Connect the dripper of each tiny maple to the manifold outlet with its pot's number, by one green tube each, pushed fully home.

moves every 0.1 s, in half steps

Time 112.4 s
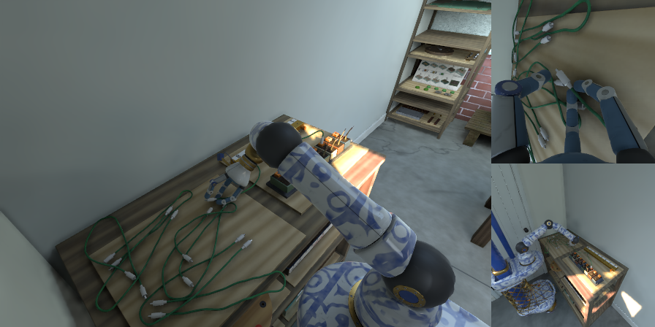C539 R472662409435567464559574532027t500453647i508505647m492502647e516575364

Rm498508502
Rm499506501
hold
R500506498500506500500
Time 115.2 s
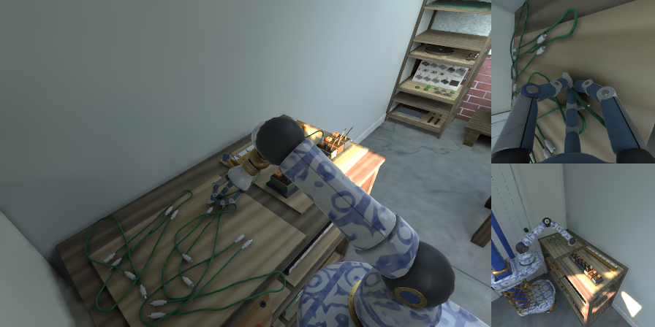C539 R472663409429567477564574520007t500483647i509505647m493501646e516570359

Rt500502499i497498499m501502501
Ri499499499m504501501
hold
Rt500503499i494497497m504501498
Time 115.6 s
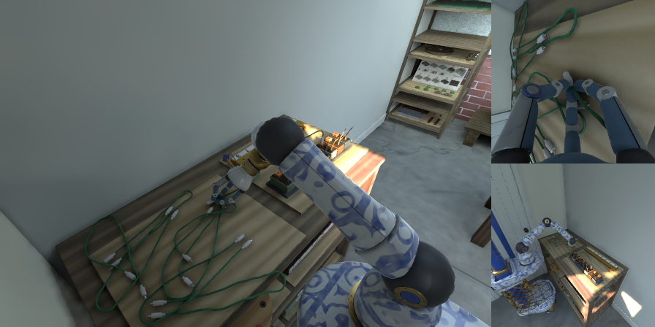C539 R472663409429567477564574520005t500484646i509505647m495500646e516570359

Rt500508497i488494494m508498495
Rt500511495i484491490m512496491
hold
R500498500t500507497i488493493m510498494
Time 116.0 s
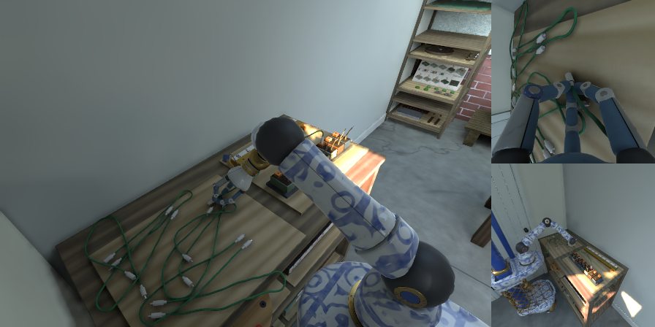C539 R472663409429567477564574520000t500488645i503505645m497499644e516570359

R500496500t500505498i492493495m507499496
R500494500m507499497
R500490500
R500488500
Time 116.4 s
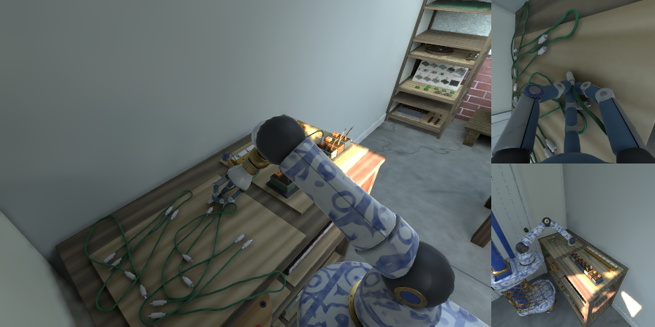C539 R472661409429567477564574520000t500488645i504505646m497498644e516569359

R500486500
hold
hold
Rt500497501i498496500m502503502
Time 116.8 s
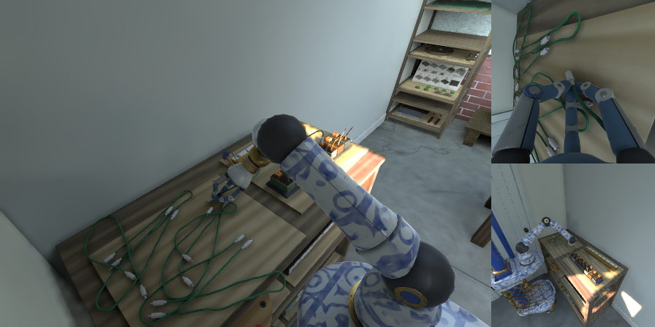C539 R472660409429567477564574520000t500487645i504505646m496498645e517568358

hold
Ri496495500m504502502
Rt500502499i496495497m503503499
Rt500507497i490492493m509499495
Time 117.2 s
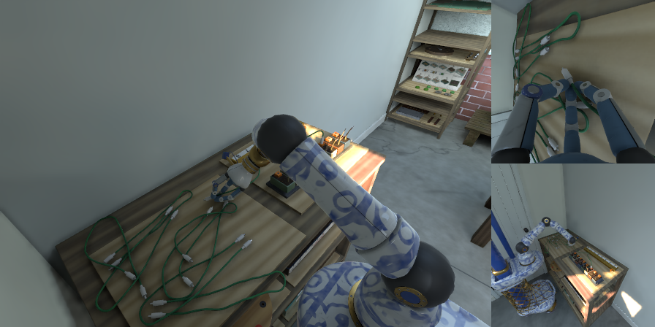C539 R472660409429567477564574520002t500485646i505505649m496498646e517568358

Rt500505500i494495497m504502499
Rm504502501
R500500500500502500500t500502499i493494496m506501498
R498502504500510500500t500507497i487490492m512497494
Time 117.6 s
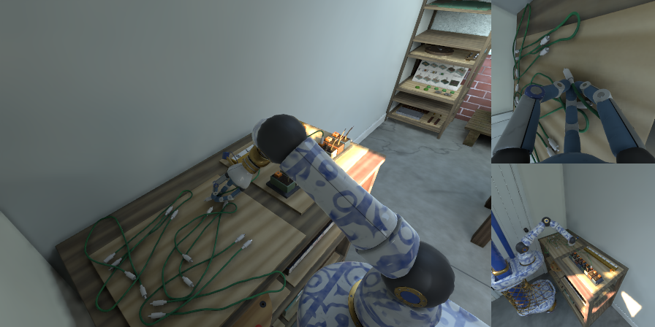C539 R472660409429567478564574519001t500486647i505505649m496498647e517568358

R499504510500518500500t500511495i482488489m516495491e493496489
R499504512500520500500t500512494i481487487m517494489
R499504510500518500500t500508496i485490491m513497493
R499502506500512502500t500506497i490492493m511498495
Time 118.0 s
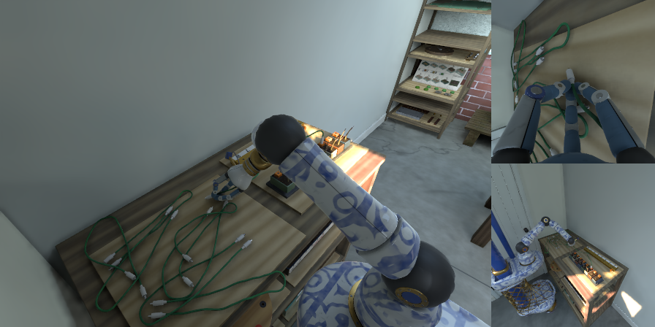C539 R472661411427567487566574511000t500487646i503504648m497498647e516567357

R500500502t500505498i491492494m509499496
hold
Ri489491493m510498495
Rt500508496i487490491m512498493
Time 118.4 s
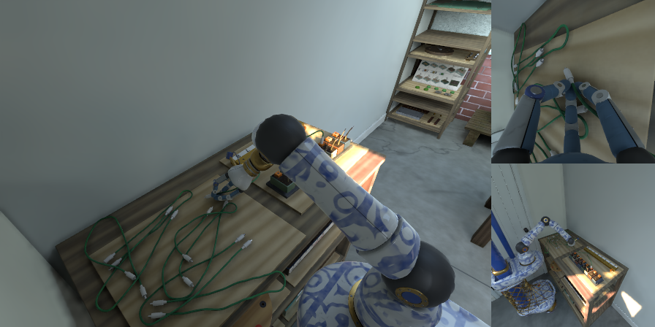C539 R472661412426567488566575510000t500486647i504505649m496497647e516567356

Rt500496499i502498499m499505500
Ri504500500
Rt500496499i504500500
Rt500496499i504500500m498504500
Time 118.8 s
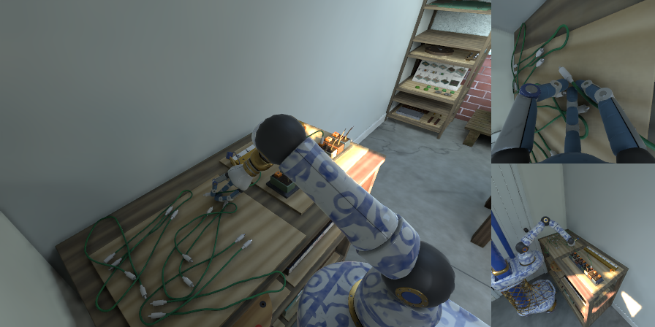C539 R472661412426567488566575510006t500482646i509506650m495501647e516567356

Rt500495499i504501500m498503500
Rt500494500i502501500m497503500
Rt500493501i500500499
Rt500492501
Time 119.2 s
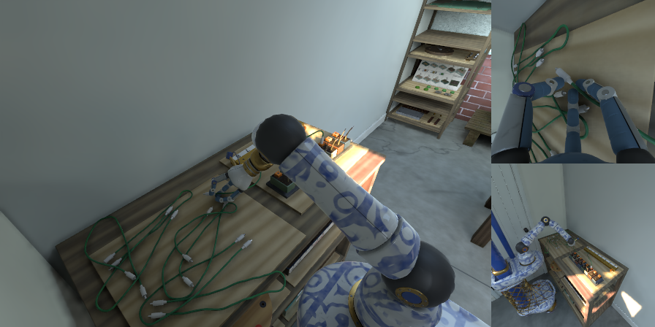C539 R472661412426567488566575510015t500475646i511506649m492504647e516567356

Rt500492501
Rt500492501i499499499
Rt500492501i499499499
Rt500492500i499499498
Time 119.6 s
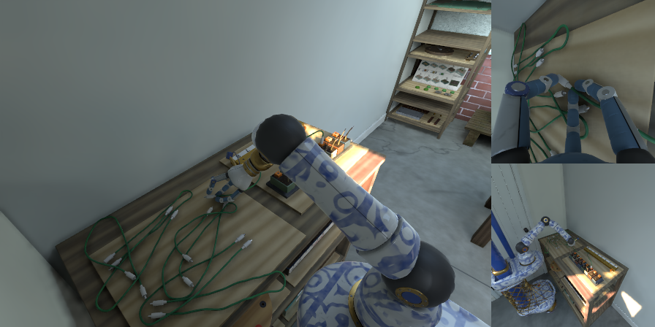C539 R472661412426567488566575510021t500464647i509505648m492505647e516567356

Rt500493500
hold
hold
hold
hold
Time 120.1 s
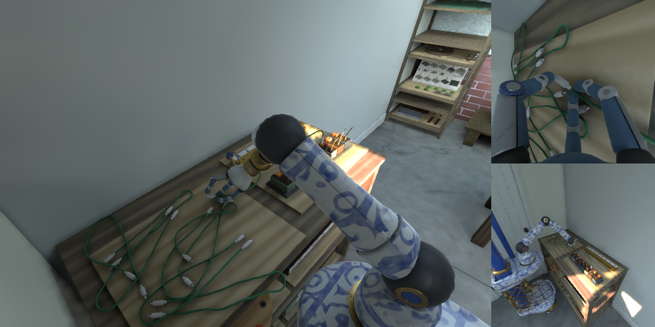C539 R472661412426567488566575510024t500459647i509505646m492505647e516567356

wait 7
Rt500504501
Rt500503502
Rt500504502
Rt500505501
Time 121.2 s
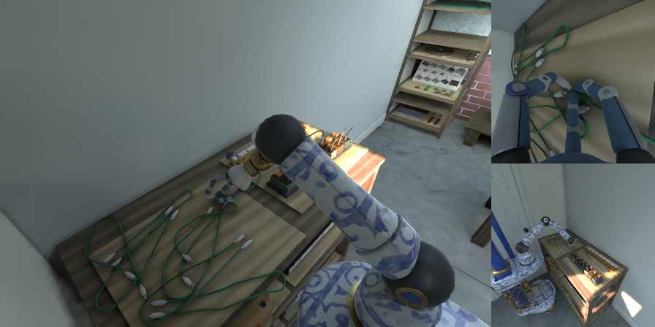C539 R472661412426567488566575510021t500463649i509505646m492505647e516567356

Rt500507500
Rt500508499
Rt500508499
Rt500508499
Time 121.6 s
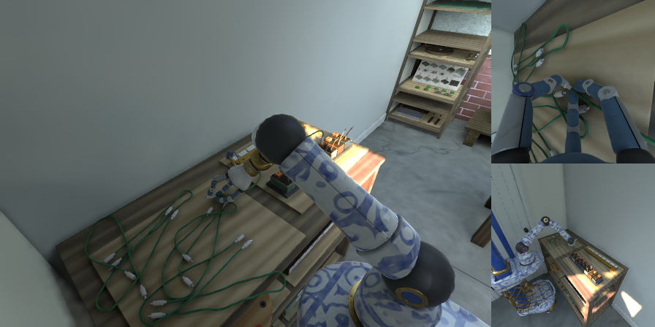C539 R472661412426567488566575510015t500473648i509505646m492505647e516567356

Rt500507499
Rt500507499
Rt500507499
hold
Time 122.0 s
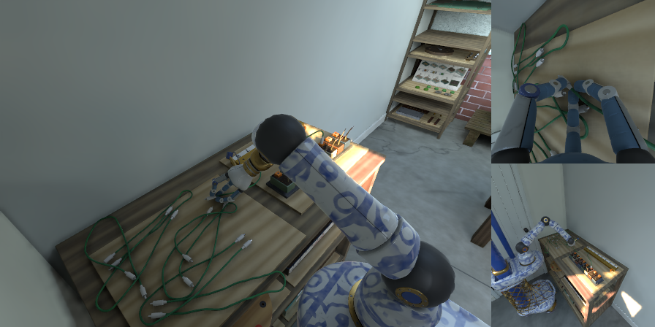C539 R472661412426567488566575510010t500480647i509505646m492505647e516567356

hold
Rt500503499
Rt500503499i498499500m503498499
Rt500505500i496498500m505496499
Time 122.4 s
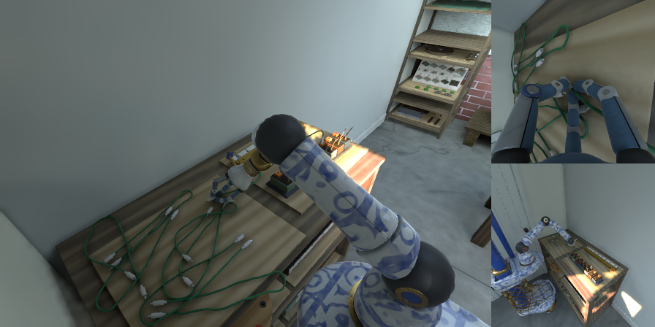C539 R472661412426567488566575510008t500484646i509505646m492505647e516567356

hold
R500498500t500505500i495498500m501499499
R500496500t500501500i494498500
R500492500i494497499
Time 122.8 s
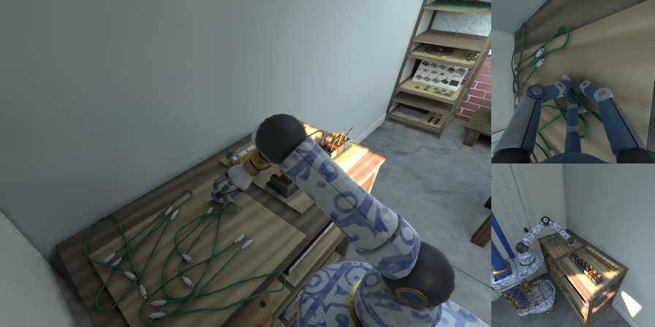C539 R472661412426567488566575510004t500487647i505503648m490504648e516567356

R500490500t500502499i497498498m505498498
R500488500t500506497i493496495m511495495
R500488500t500507497i492495494m512495494
R500492500
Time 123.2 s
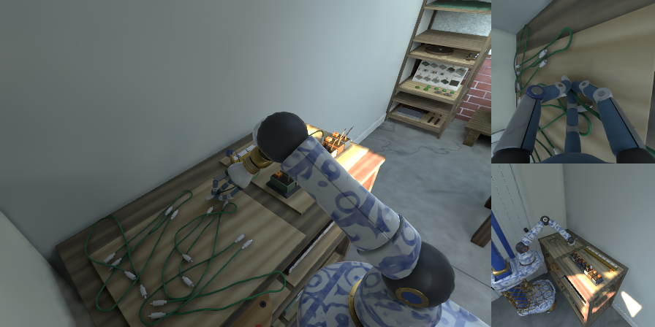C539 R472658412426567489566575510002t500488647i506502647m491503648e517565356

hold
Rt500507497i490495494m512495494
Rt500508496i489494493m513494493
Rt500509496i488494492m514494492
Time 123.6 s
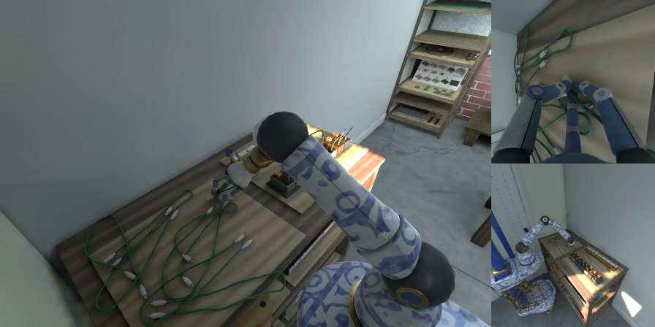C539 R472658412426567488566575510001t500489646i505503647m492503648e517565356

R500496500i487493491m515493491
R500478502502500498500t500510495i486492491m516492491
R500454504502500496500t500511495i485492490m516491490
R501422506501500492500i485491490m517491490e512462471
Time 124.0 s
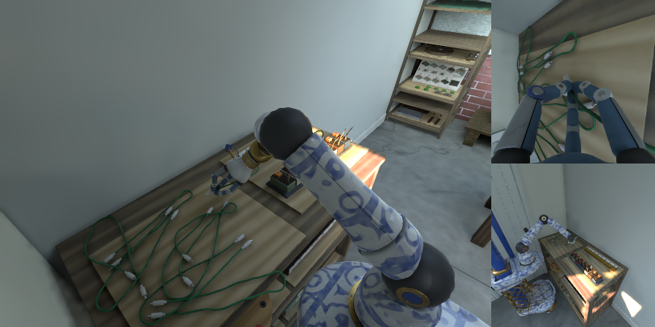C539 R472654412427568489567574511001t500489646i505503647m492504647e518562354

R501400508501502490500e517454462
R499384508501502490500t500508496i488493492m513493492e523452462
R501378510501502490500t500505498i491495495m510495495e525456466
R501388512501502490500e522464474
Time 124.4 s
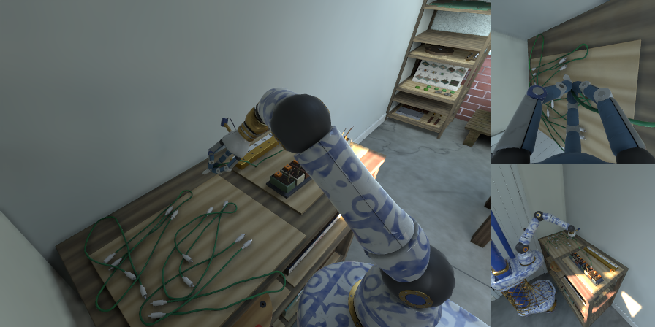C539 R472631414432573491572568511001t500489647i505503647m492504648e522552346

R499402510501500492500e519474482
R499428506499500494500e513484489
R500456504500500496500
R500480502
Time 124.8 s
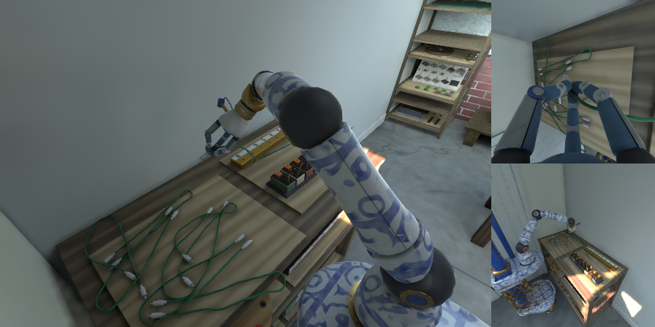C539 R472615416436577491576564511001t500489647i505503648m492504648e525548343

hold
R500500500
hold
hold
